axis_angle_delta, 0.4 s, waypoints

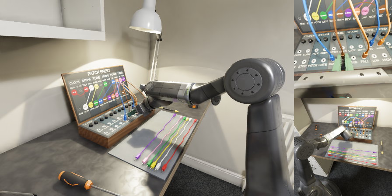R 731 79 827, 70 37 -61, 46 -89 0, 10. Camera 66 427 1183, 78 -52 -33, -54 -84 5

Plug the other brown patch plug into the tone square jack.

position: 0.0 0.0 -1.4; rotation: -0.42 0.91 0.00 1.5; gripper: 0.0
